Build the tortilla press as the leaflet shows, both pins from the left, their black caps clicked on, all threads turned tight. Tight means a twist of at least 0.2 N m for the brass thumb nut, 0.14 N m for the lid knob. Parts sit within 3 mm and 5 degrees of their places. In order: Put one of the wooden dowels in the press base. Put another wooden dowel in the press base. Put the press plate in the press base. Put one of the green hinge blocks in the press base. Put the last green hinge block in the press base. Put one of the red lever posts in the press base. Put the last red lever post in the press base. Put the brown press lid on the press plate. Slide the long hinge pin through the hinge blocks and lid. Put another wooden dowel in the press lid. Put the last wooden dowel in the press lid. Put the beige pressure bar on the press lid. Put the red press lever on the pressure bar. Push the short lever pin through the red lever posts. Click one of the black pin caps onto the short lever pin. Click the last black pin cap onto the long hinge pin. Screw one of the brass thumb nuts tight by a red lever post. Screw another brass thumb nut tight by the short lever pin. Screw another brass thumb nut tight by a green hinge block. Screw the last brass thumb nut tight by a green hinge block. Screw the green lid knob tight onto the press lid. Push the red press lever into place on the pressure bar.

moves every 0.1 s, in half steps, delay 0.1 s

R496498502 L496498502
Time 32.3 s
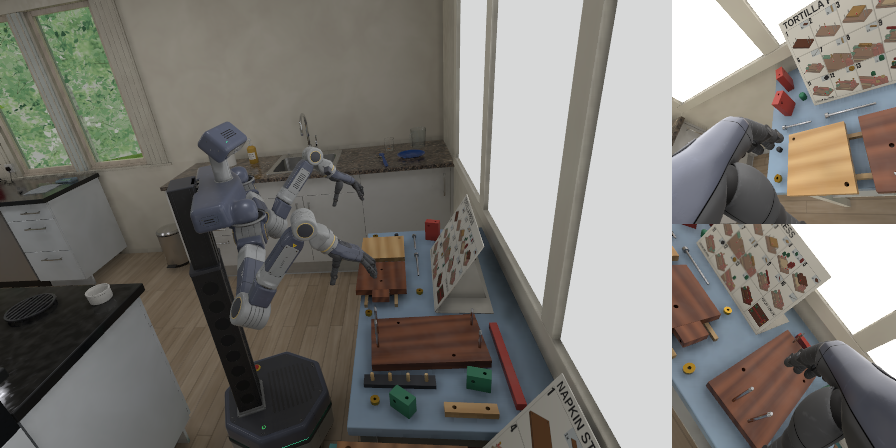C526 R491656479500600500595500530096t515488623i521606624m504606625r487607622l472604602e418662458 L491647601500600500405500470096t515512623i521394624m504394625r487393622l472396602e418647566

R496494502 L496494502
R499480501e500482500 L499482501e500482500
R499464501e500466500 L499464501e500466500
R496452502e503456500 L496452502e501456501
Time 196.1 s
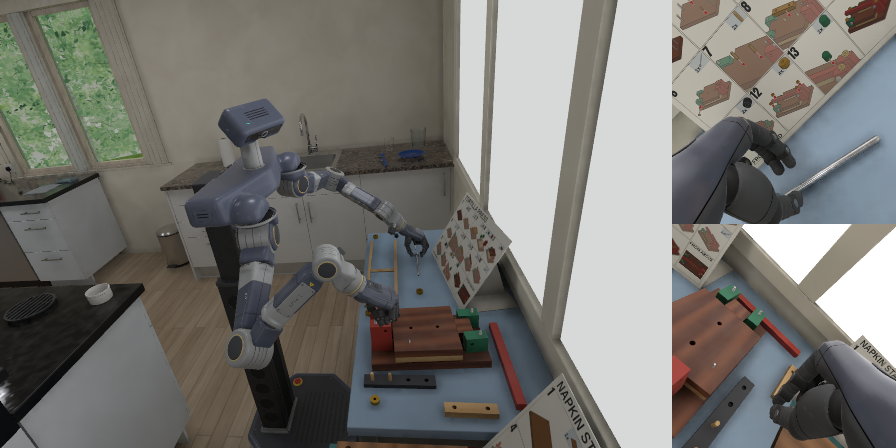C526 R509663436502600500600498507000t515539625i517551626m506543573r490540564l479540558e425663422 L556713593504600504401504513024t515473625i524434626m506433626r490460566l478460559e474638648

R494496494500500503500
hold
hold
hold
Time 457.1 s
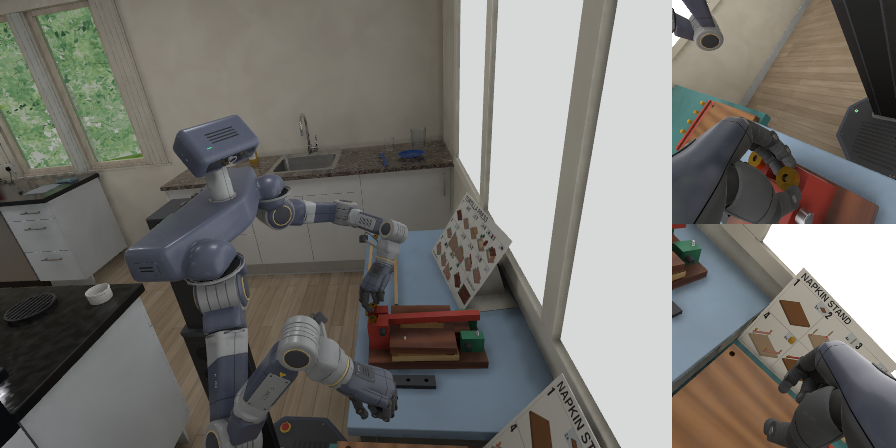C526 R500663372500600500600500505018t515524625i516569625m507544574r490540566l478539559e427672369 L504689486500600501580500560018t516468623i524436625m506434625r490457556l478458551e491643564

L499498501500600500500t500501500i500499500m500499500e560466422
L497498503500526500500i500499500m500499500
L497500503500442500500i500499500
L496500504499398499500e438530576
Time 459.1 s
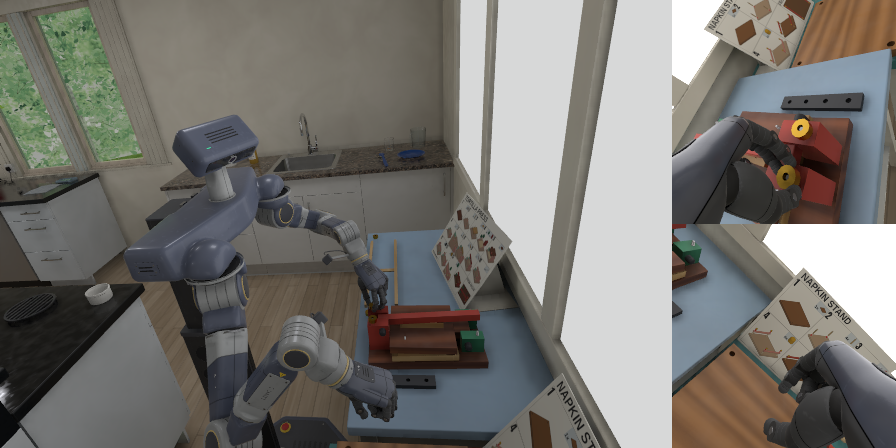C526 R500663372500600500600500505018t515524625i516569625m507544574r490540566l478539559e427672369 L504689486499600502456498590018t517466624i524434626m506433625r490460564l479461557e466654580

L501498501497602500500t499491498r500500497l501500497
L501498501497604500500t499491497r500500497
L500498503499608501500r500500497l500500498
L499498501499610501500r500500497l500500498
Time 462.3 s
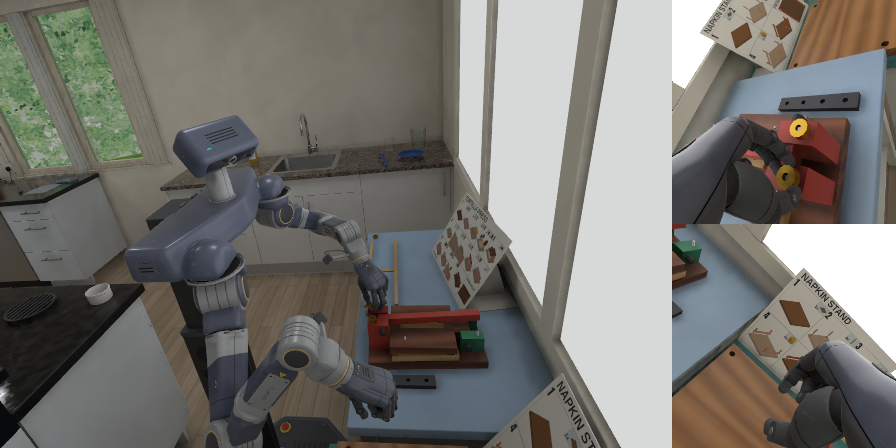C526 R500663372500600500600500505018t515524625i516569625m507544574r490540566l478539559e427672369 L504689486499600502451498587018t516467624i524433626m506434625r490460563l479461557e464658578

L501498501497606500500i499508498l500500498
L501498501497608500500m500505499r500500497l500500498
L500498500499610501500
L500498500499610501500i498506498r500499497l500499498
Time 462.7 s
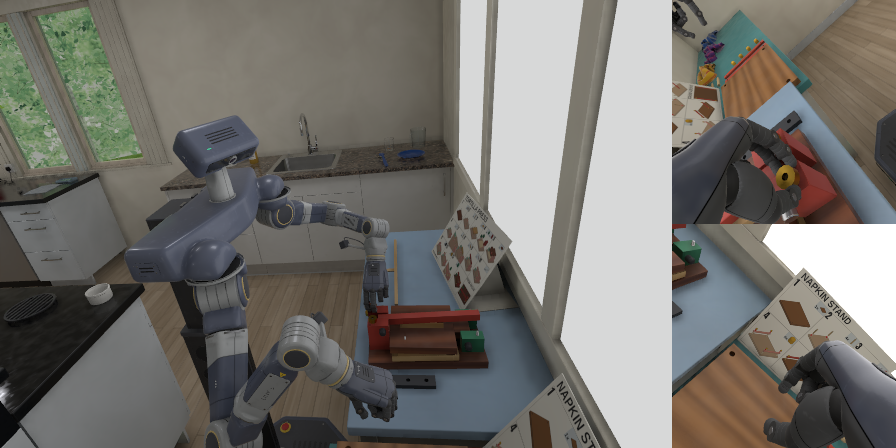C526 R500663372500600500600500505018t515524625i516569625m507544574r490540566l478539559e427672369 L504689486500600501528499596018t516467624i525435626m505434625r490460560l479460554e475648578

L499498499500612500500t499495498i499504499m501503499r500499497l500499498e582470432
L499498499499612499500t499497499i499502499m501502499r500500499l500500499
L499498499500612500500t500499500i500501500m500501500r500501501l500501501e572464416
L497498500500576500500t500501500i500499500m500499500e552452442
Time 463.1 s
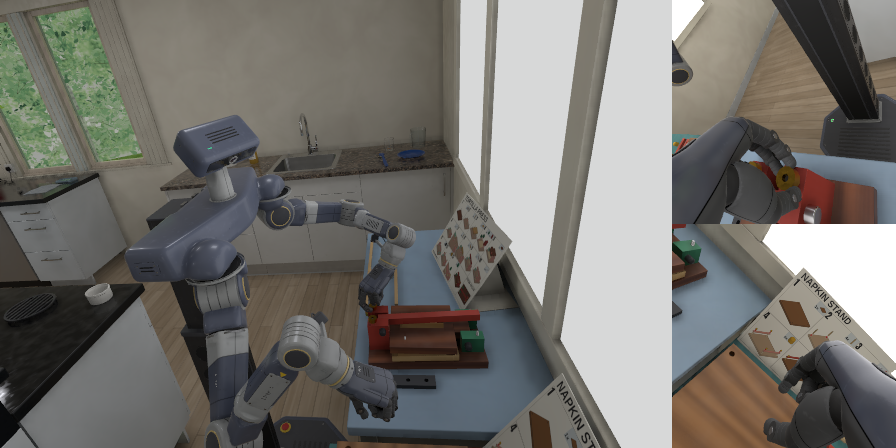C526 R500663372500600500600500505018t515524625i516569625m507544574r490540566l478539559e427672369 L505689486500600500590500544019t515468624i524435625m506435625r490459558l478460552e492643563

L496498502500490500500t500501500i500497500m499497500e504472510
L496500504500418500500e455516565
L496500507500392500500m500499500
L497498506499388499500i501500500m500502500
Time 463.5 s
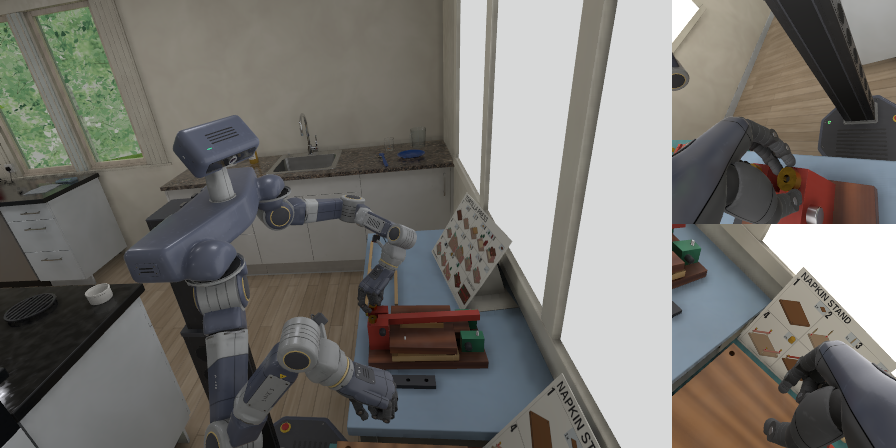C526 R500663372500600500600500505018t515524625i516569625m507544574r490540566l478539559e427672369 L504689486500600501581500558024t515471625i524432625m505432625r490460559l478460554e494639562

L497498503499388499500t501501500i500501500r500500501l501500501e417526573
L499500501500388500500t500502500m500502500r500500502l501500502
L497500500500392500500
L494500500499394499500m501502500l500500501e427550519
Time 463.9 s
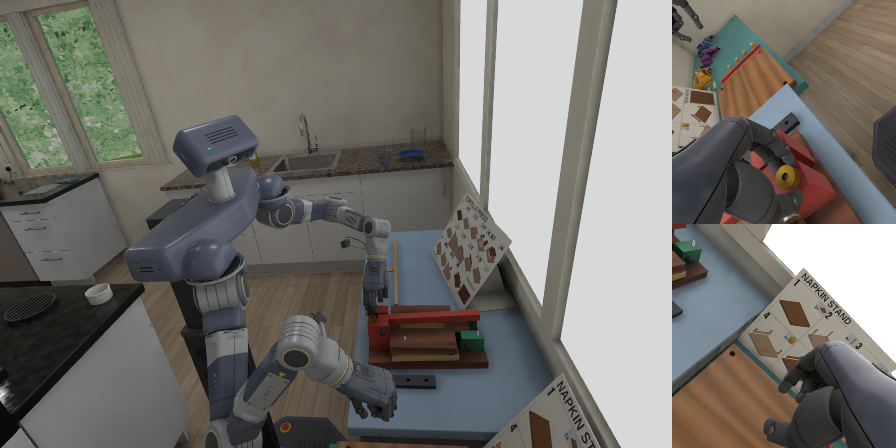C526 R500663372500600500600500505018t515524625i516569625m507544574r490540566l478539559e427672369 L504689486500600501501499600024t515472624i524433625m505433625r490460561l479461555e473646580

L496500502500396500500e436570497
L499498501500398500500t500496500i499504500m501501500r500500505l500500504
L499498501501396499500t500495500i499505500
L500498500500398497500i499500500m500500499
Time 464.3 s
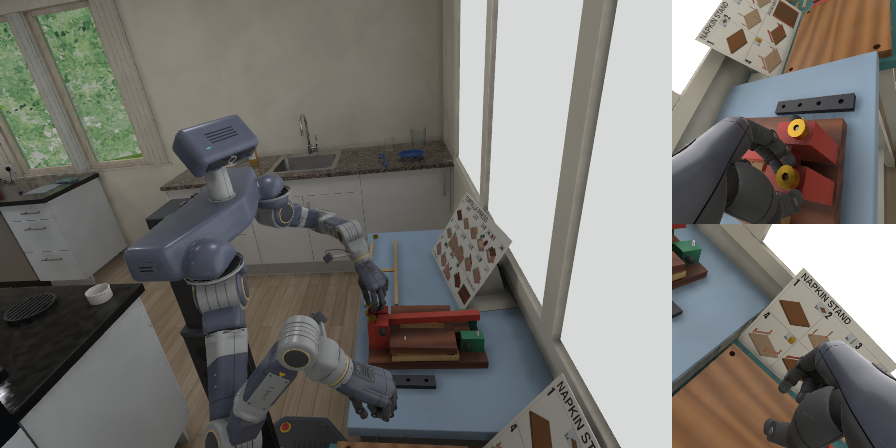C526 R500663372500600500600500505018t515524625i516569625m507544574r490540566l478539559e427672369 L503689486499600501431499573021t515469624i524434626m506432626r490460565l479461558e464660577

L501498501500432497500t500496500m500501499
L502498504500478500500t500500499i500502499m500502499
L502500504500536500500t500495498i500506499m500503499r500500499
L500500506501582499500t501491497i499508498m500505498r500500497l500500498
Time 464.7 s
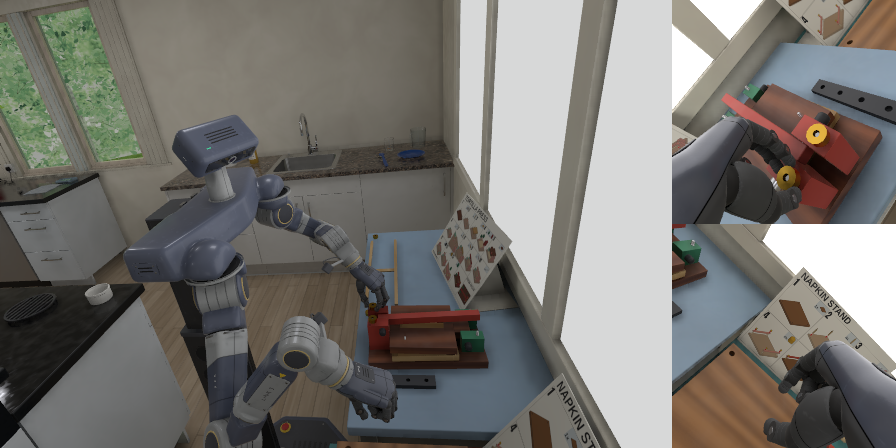C526 R500663372500600500600500505018t515524625i516569625m507544574r490540566l478539559e427672369 L503689486499600500419499559020t516469624i524435625m506433625r490460566l479461559e464663574

L499500504500598500500t500488497i499507499m500505499l501500497
L502500504500600500500m500505499r500500497e525436532
L502498504500600500500t499491497i499508498r500500497l501499498
L500498503497600500500m500506498r500500497l501500498
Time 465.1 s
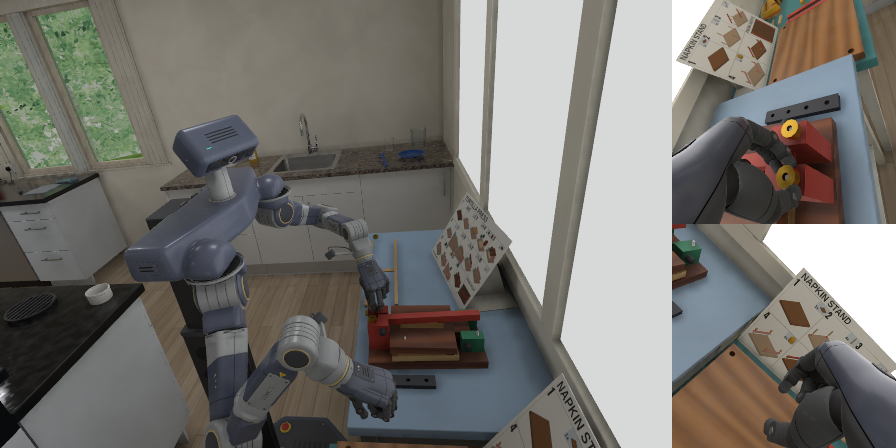C526 R500663372500600500600500505018t515524625i516569625m507544574r490540566l478539559e427672369 L504689486500600502471498596018t516466624i524435626m506433625r490460562l479460557e467652581

L501498501497604500500r500500497l500500498
L501498501499608501500r500500497l500500498
L501498501499610501500
L500498500500612500500t500490497r500499498l500499498e585470429
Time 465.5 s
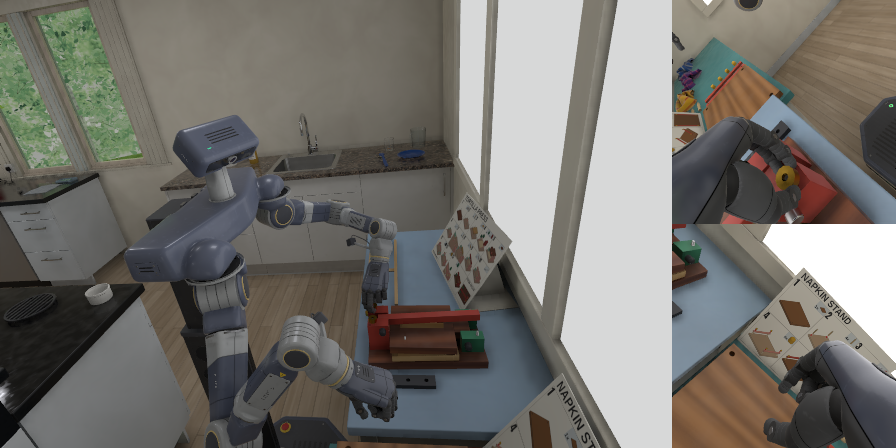C526 R500663372500600500600500505018t515524625i516569625m507544574r490540566l478539559e427672369 L504689486500600501556500583018t516467624i524436625m506433625r490460559l479460554e484646571

L500498500499612499500t500494498i499504499m500503499l500500499
L497498500500612500500t500499500i500501500m500501500r500500501l500500501e572464416
L497498500500594500500t499501500i500499500m500498500
L499498499500552500500t497502500i500497500m500497500
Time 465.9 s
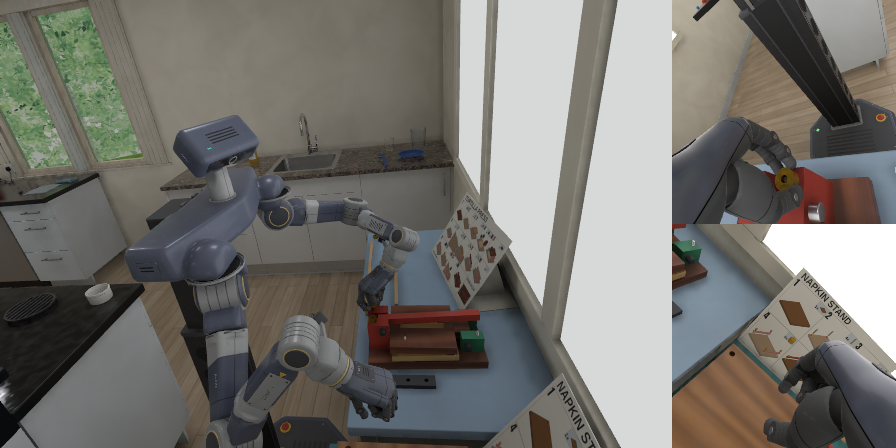C526 R500663372500600500600500505018t515524625i516569625m507544574r490540566l478539559e427672369 L504689486500600500598500519019t519469624i524436625m506433625r491460559l478460554e498639555

hold
Lm500499500
Lm500502500
L497500503500482500500
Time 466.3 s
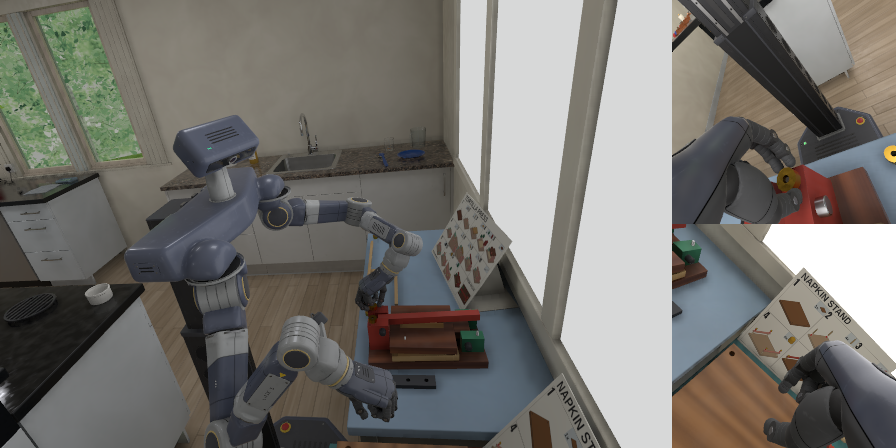C526 R500663372500600500600500505018t515524625i516569625m507544574r490540566l478539559e427672369 L504689486500600500599500512023t515470624i524433625m506431625r491460559l478460554e499638553

L499500501500440500500t500499499e470516546
L497498503500404500500
L497498506500390500500t500498499e430528585
L496498504499388499500
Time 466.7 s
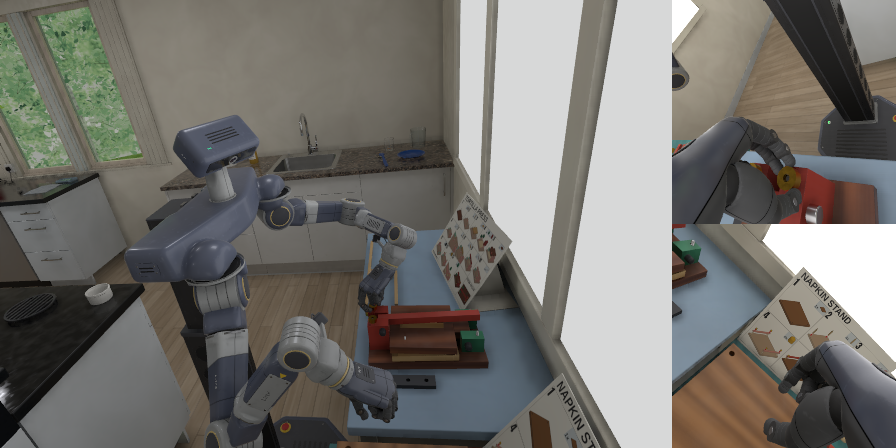C526 R500663372500600500600500505018t515524625i516569625m507544574r490540566l478539559e427672369 L504689486500600501575500567022t515470623i524433626m506433625r491460559l478460554e489643566

L496498504499388499500t500499500e417522573
L497500503500388500500
L497500500500392500500t501500501i500501500m500502500
L497500500500394500500e430546519
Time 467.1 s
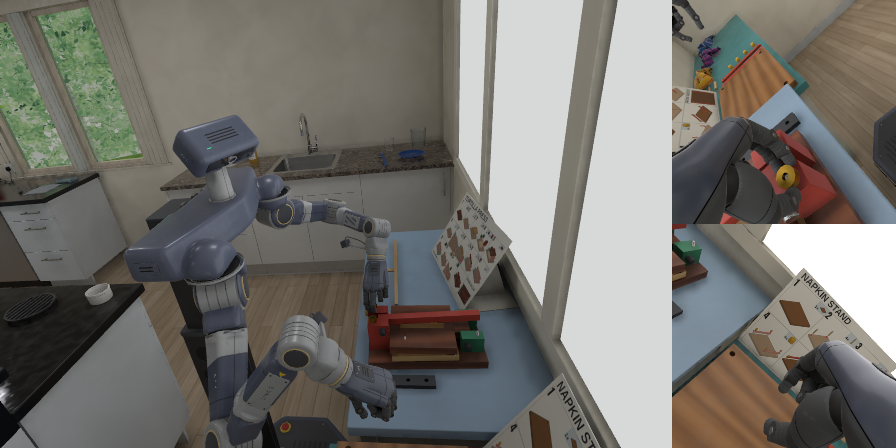C526 R500663372500600500600500505018t515524625i516569625m507544574r490540566l478539559e427672369 L504689486500600501511499599022t515469623i524432626m506432625r491460559l478460554e476647578

L496500502500396500500
L497498500500398500500t499498501r499500507l500501506e463558484
L497498500501398499500t499497501m500500499
L500498500501398499500t499496500
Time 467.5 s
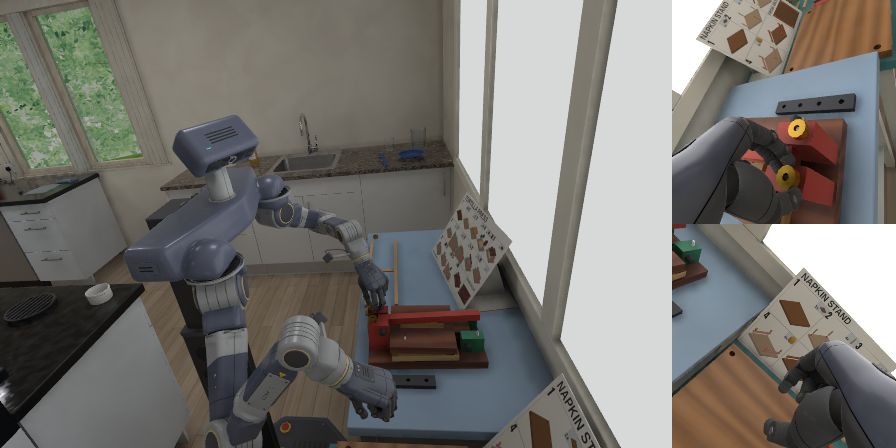C526 R500663372500600500600500505018t515524625i516569625m507544574r490540566l478539559e427672369 L503689486499600500439499579021t515469625i524433626m506433626r490460563l478461557e464657579

L501498501500432497500t500494500
L500498503500478497500t501495499i499503500m500502500l501500500
L500500503503536500500t502491497i499505499m500504499r500500498l501500498
L500502503501582501500t502487495i499507498m500505498r500500497
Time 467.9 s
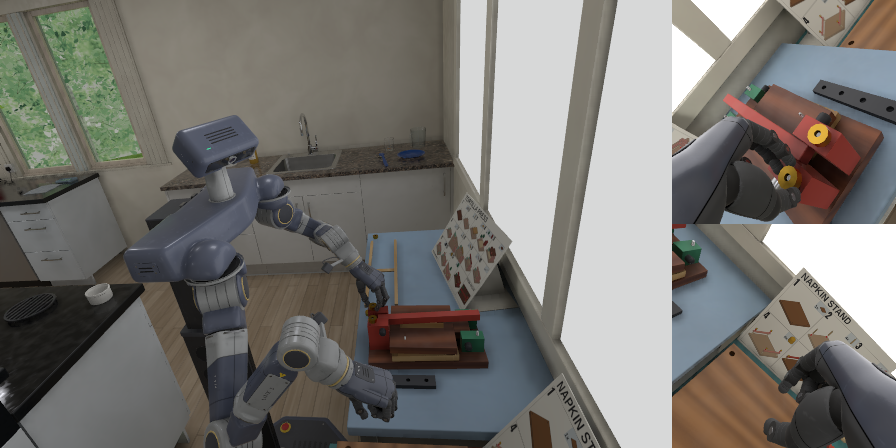C526 R500663372500600500600500505018t515524625i516569625m507544574r490540566l478539559e427672369 L503689486500600500415500553020t514468625i524433626m506433625r490460566l479461560e464666571

L500502503501600501500t501488496m500504499l501500497
L500500503499602501500t499488496r500500497
L499500501497602500500t496489496i499507498r500500497l501500497
L500498500497602500500
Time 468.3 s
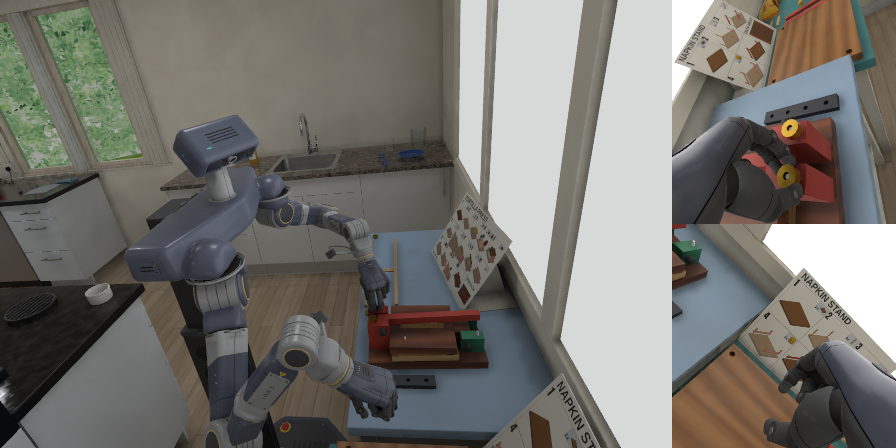C526 R500663372500600500600500505018t515524625i516569625m507544574r490540566l478539559e427672369 L504689486500600501481499598017t519466624i524433625m506434625r490460562l479461556e469650581

L501498501500604500500t493490497m500505498r500500497l500500498
L503498500500608500500t491490497l500500498
L501498499499612501500r500499497l500500498
L496500499499614501500t494491497m501503499l500499498e583476424
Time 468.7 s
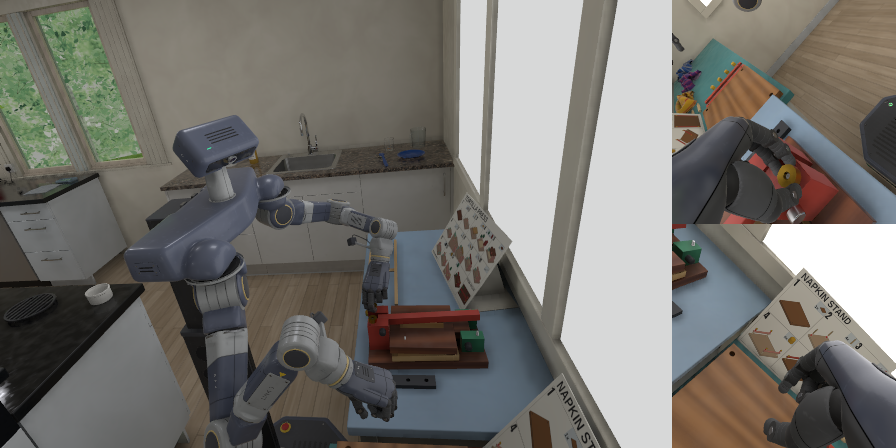C526 R500663372500600500600500505018t515524625i516569625m507544574r490540566l478539559e427672369 L505689486500600501548499588017t517466624i524433625m505435625r490460559l479461554e480646575

L497498500499614499500t497495498i500503499m501502499r500500499l500500499
L499500499500612500500t499499500i500499500m500501500r500501501l500500501e573464412
L497500500501570501500t501501500i500497500m500499500
L496500502500484500500t500502500i500495501m499498500
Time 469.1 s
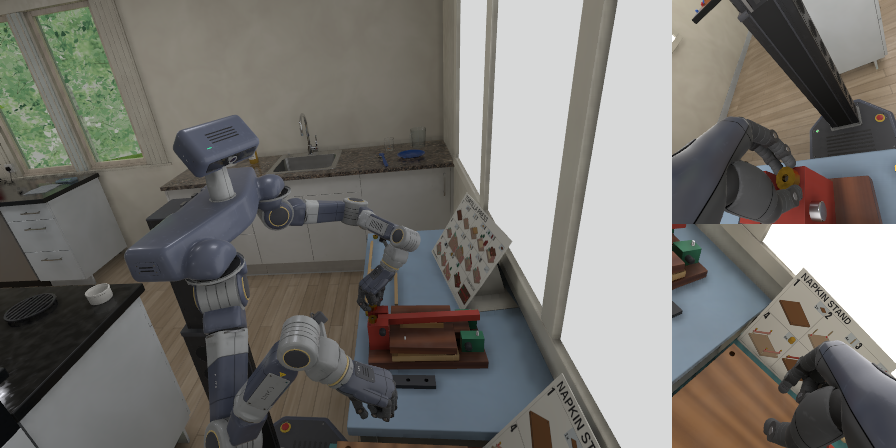C526 R500663372500600500600500505018t515524625i516569625m507544574r490540566l478539559e427672369 L505689486499600500597501524020t518468625i524433625m506433625r490461559l478460554e498639556

L496502504501416499500e451526563
L496500507501390499500i500501500m499500500
L496500507500388500500i500503500m500503500e421526580
L496498502499388499500
